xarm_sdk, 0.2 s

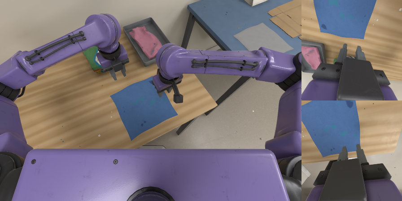R 383 -53 134, 7 3 -100, 47 -88 0, 30. L 444 131 166, 0 0 -100, -47 88 0, 30. Base. Head 0 66. Camera 109 0 656, 41 0 -91, 0 -100 0
right.set_servo_cartesian([383.3, -53.4, 134.1, 179.8, -4.2, 28.3])
right.set_gripper_position(272)
left.set_servo_cartesian([443.9, 130.9, 166.0, 179.8, -0.1, -151.8])
left.set_gripper_position(271)
base.move(0.0, 0.0, 0.0)
head.move(0.1, 66.1)

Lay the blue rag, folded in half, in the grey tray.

right.set_servo_cartesian([341.5, -30.9, 123.3, 179.8, -2.0, 28.8])
left.set_servo_cartesian([444.5, 109.6, 143.2, 180.0, 0.2, -151.6])
base.move(0.1, 0.0, 0.0)
head.move(0.1, 65.9)
